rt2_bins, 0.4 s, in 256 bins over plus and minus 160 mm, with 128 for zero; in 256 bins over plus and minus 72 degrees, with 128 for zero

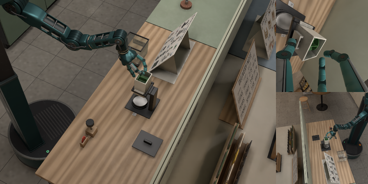R 466 -544 305, 33 -71 -62, 23 -58 79, 60, tips 0 -87 152, 12 7 152, -12 7 152. Base. Camera -347 -1371 1733, 40 42 -81, 77 -64 5

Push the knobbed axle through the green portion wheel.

0 128 128 130 128 128 128 151 128 128 128 128 128 128 128 128 128 128 128 128
